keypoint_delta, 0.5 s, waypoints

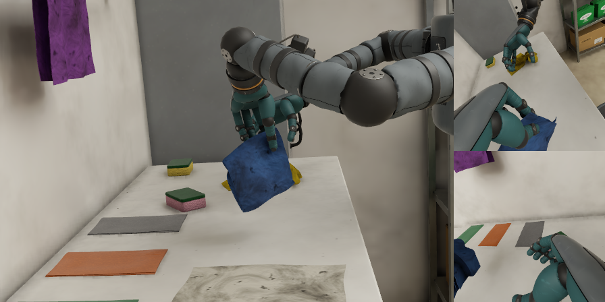R 81 239 1334, -15 65 -74, -98 -1 19, 70, tips 15 4 124, 21 89 125, 4 89 125, -13 90 122, -27 91 109. L 68 212 1125, 20 98 1, 4 0 -100, 1, tips 15 -35 124, 21 -50 126, 8 -51 125, -13 -47 122, -27 -48 109. Camera 401, -2 19 98, 100 8 0

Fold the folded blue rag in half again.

R532518499465465467456467505t500495500i500505500m500505500r500505500l500505498 L473496491520494529510494518t506457475i497526486m497510494r502505497l500499500
